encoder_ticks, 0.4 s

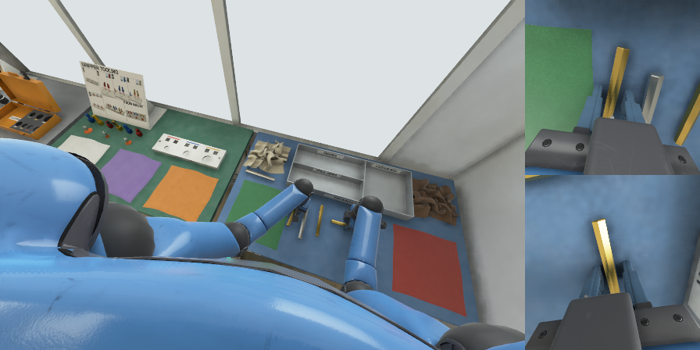R joints 8 5 81 0 -86 -99, 460 -269 12, 0 0 -100, 100 1 0, 30. L joints -33 17 66 0 -83 24, 459 -27 13, 0 0 -100, -15 -99 0, 30. Torso joints 806. Base. Camera 95 20 896, 49 15 -86, 29 -96 0
2140,2106,2974,2048,1065,926,30,1676,2236,2803,2047,1108,2319,30,806,0,0,2048

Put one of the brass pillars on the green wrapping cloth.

2139,2104,2987,2048,1053,927,0,1677,2234,2808,2047,1105,2318,0,806,0,0,2048
